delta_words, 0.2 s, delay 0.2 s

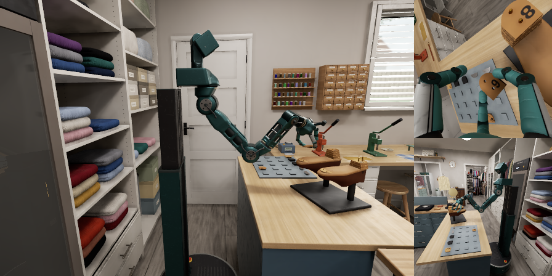R 575 287 1147, 48 83 26, -73 55 -40, 58, tips 0 -43 152, 26 15 152, -34 19 154. Base. Camera 1433, 0 21 98, 100 2 0

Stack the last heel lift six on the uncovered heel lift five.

R right 39 up 25 near 89 cw 9 close 14t500500500i490494496m510495498
